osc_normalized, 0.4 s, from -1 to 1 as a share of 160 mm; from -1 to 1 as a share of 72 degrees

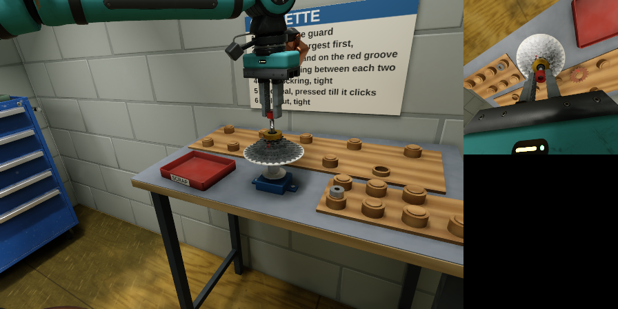R 750 0 189, 0 0 -100, -40 92 0, 19. Base. Camera 473 -503 351, 30 86 -41, 93 -37 -10

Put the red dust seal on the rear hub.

[0.003, 0.003, -0.016, 0.000, 0.000, 0.000, 0.82, 0.000, 0.000, 0.000]
